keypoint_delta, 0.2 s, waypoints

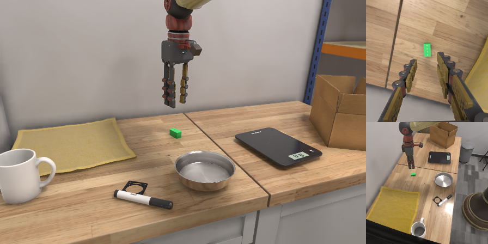R -15 256 833, -2 100 4, -75 2 -66, 40. Camera 390, 1 37 93, 100 -2 0

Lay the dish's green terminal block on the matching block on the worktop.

done
